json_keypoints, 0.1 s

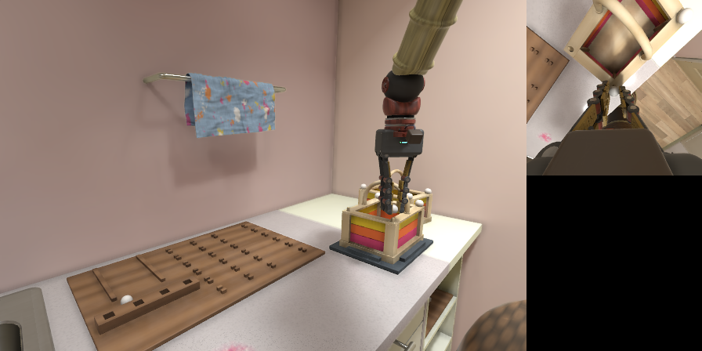R 436 -327 159, 0 1 -100, -64 -77 0, 19. Base. Camera 115 313 351, 78 -60 -18, -61 -79 -1
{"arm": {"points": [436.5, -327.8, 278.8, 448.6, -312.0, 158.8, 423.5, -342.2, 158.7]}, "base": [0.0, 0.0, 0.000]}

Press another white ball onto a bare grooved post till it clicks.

{"arm": {"points": [436.5, -327.2, 266.2, 445.3, -316.1, 146.1, 426.4, -338.7, 146.3]}, "base": [0.1, 0.0, 0.000]}
